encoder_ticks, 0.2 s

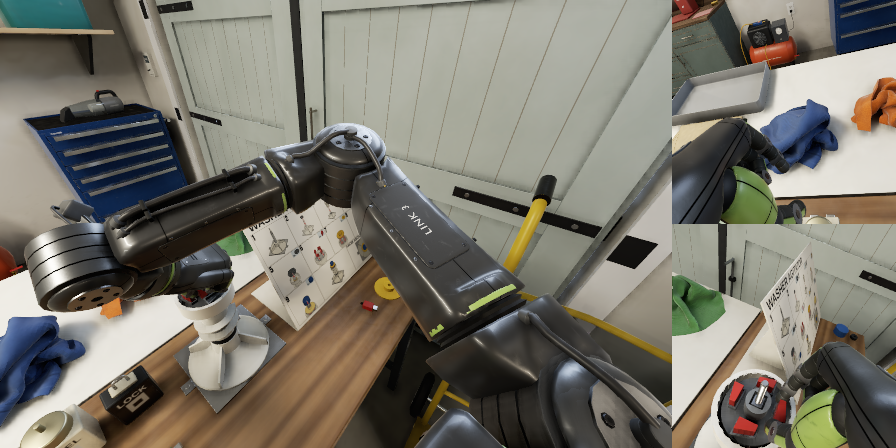R joints 107 11 -98 102 77 -114 166, 475 -51 1053, 33 8 -94, 26 -97 1, 9, tips 15 29 124, 15 60 125, 7 45 62, -10 42 56, -22 41 51. L joints 104 62 -93 121 61 -80 102, 502 248 1062, 20 -28 -94, -82 -57 -1, 18, tips 15 -23 124, 15 -70 126, 6 -43 74, -10 -41 66, -22 -39 60. Torso joints 415. Base. Head -37 35. Camera 93 -51 1401, 65 -49 -58, -60 -80 0
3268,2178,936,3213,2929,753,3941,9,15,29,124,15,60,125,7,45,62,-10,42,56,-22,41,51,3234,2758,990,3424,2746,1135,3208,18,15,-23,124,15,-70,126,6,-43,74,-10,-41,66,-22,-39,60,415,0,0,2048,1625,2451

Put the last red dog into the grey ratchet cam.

3267,2177,936,3211,2928,754,3939,0,16,43,120,18,47,121,7,45,62,-10,42,56,-22,41,51,3233,2758,990,3424,2746,1135,3208,19,15,-23,124,15,-70,126,6,-43,74,-10,-41,66,-21,-39,60,415,0,0,2048,1625,2451
